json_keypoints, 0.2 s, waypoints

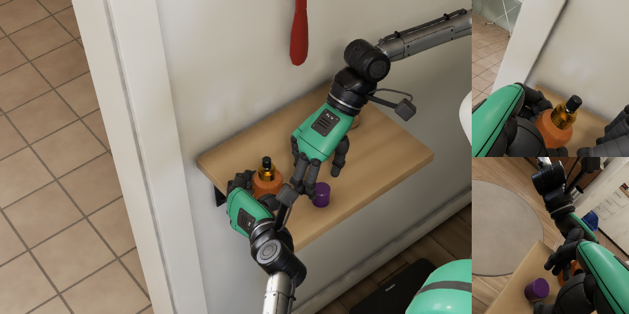R 421 -85 54, 0 3 -100, 21 98 3, 48, tips 15 15 124, 24 78 126, 7 78 125, -10 40 66, -22 39 59. L 505 -38 39, 19 -89 -41, -98 -20 -3, 44, tips 15 -13 124, 21 -71 125, 4 -73 125, -12 -73 121, -27 -82 109. Camera -20 659 1083, 43 -51 -74, -80 -59 -6
{"right": {"points": [421.0, -88.7, 174.1, 414.0, -118.5, 53.1, 428.7, -51.7, 55.2], "thumb": [14.6, 14.9, 124.3], "index": [23.8, 78.4, 125.6], "middle": [6.5, 78.3, 125.2], "ring": [-9.8, 40.1, 65.9], "little": [-21.6, 38.8, 59.3]}, "left": {"points": [481.4, 68.7, 88.0, 473.4, -44.7, 38.2, 535.9, -32.1, 40.2], "thumb": [15.2, -13.2, 124.1], "index": [20.9, -71.1, 124.8], "middle": [4.0, -72.9, 124.9], "ring": [-11.8, -72.7, 121.4], "little": [-27.1, -82.4, 109.3]}}

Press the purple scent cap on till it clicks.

{"right": {"points": [422.8, -86.8, 160.6, 416.6, -112.6, 39.7, 429.6, -53.8, 41.6], "thumb": [14.6, 19.2, 124.3], "index": [23.8, 73.2, 125.6], "middle": [6.5, 73.6, 125.2], "ring": [-9.8, 40.2, 65.5], "little": [-21.2, 39.3, 59.0]}, "left": {"points": [481.9, 69.1, 85.9, 480.8, -43.1, 36.8, 529.0, -33.3, 38.0], "thumb": [14.3, -43.2, 117.2], "index": [19.9, -54.8, 120.4], "middle": [4.1, -63.9, 122.9], "ring": [-12.0, -68.0, 120.5], "little": [-30.1, -81.4, 109.3]}}
